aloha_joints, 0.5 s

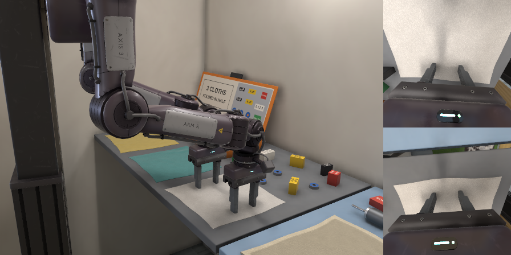R joints -5 6 -12 84 -20 -77 -70, 393 -164 813, 0 0 -100, -98 -21 0, 54. L joints -4 -7 -36 76 31 -75 108, 356 1 813, 0 0 -100, -98 -22 0, 55. Torso joints 912. Base. Camera -25 -894 1278, 33 90 -29, 94 -34 1
[-0.063, -0.123, -0.626, 1.324, 0.548, -1.307, 1.881, 0.50, -0.092, 0.108, -0.206, 1.462, -0.353, -1.335, -1.227, 0.50, 0.912, 0.000, 0.000, 0.000]

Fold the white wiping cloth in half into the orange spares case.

[-0.065, -0.125, -0.621, 1.317, 0.544, -1.300, 1.880, 0.36, -0.090, 0.108, -0.208, 1.455, -0.352, -1.329, -1.226, 0.36, 0.911, 0.000, 0.000, 0.000]
